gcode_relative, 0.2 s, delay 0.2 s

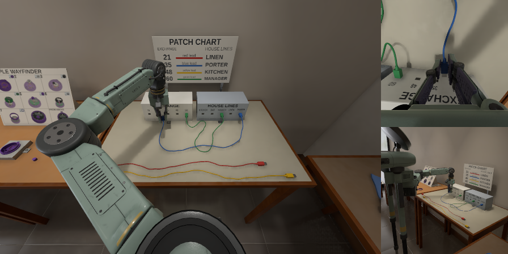R 778 143 84, 0 0 -100, -13 99 0, 15. Base. Head 0 45. Camera 238 0 551, 71 0 -70, 0 -100 0

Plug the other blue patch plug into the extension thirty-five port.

G91 G1 X4.7 Y-1.8 Z-3.2 A0.0 B-0.3 C-0.7 S0.0
